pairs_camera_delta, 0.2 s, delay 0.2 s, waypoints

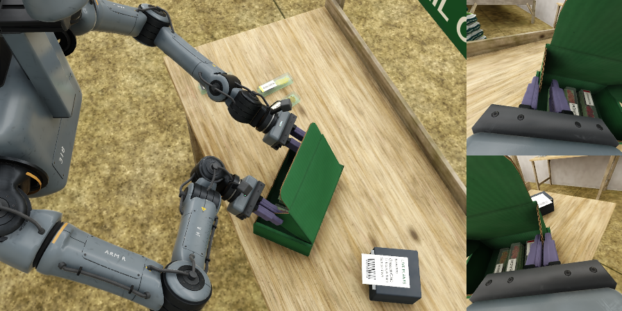R 111 155 1222, 83 53 17, -43 80 -42, 7. L 204 -20 1318, 84 51 19, -39 81 -44, 24. Base. Camera 1289, -2 -48 -88

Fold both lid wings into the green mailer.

R: position x=-13 y=+15 z=+35 rotation rx=-2.7 ry=+3.6 rz=-3.5 grip=+1 | L: position x=-60 y=-16 z=+33 rotation rx=+1.0 ry=-2.6 rz=+0.5 grip=+40 | base forward=+0 left=+0 turn_left=+0.0
